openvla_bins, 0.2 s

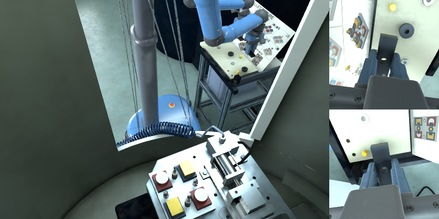R 501 -342 1509, 0 63 77, 93 -29 23, 26. L 473 -473 1637, 0 63 77, -92 30 -24, 26. Base. Camera 1252, 0 -63 -78

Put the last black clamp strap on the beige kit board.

141 120 146 127 127 128 35 129 128 129 128 128 128 35 128 128 128
